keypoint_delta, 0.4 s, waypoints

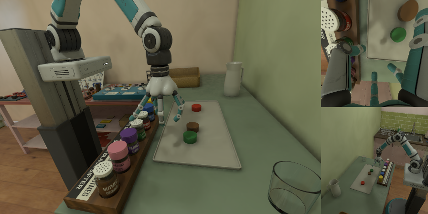R -10 244 475, -1 100 0, 49 0 -87, 75, tips 0 -46 146, 113 -36 129, 26 37 146, -27 37 147, -109 -35 132. Base. Camera 390, -4 40 92, 100 9 0

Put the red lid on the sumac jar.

R574513625499500504504501496t500500500i500500500m501500500r500500500l496499496 B500500500
